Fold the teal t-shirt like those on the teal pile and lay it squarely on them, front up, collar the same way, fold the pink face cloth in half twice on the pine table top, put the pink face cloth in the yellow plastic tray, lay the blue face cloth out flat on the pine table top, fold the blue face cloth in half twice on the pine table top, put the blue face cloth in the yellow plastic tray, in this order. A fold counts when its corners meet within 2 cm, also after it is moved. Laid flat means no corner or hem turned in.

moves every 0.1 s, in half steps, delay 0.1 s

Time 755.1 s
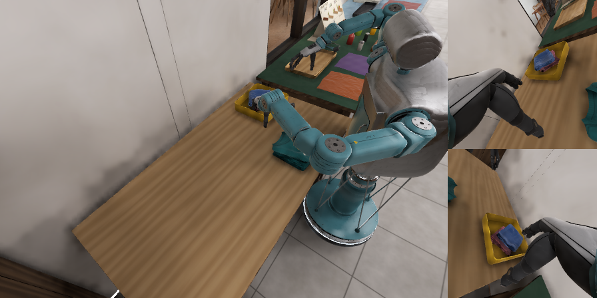C549 R596673548483598498402483490096t515488623i521604625m504606625e699618563 L529673451496599513527514405096t515512623i521394624m504394626e568633358

hold
hold
hold
hold
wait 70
done
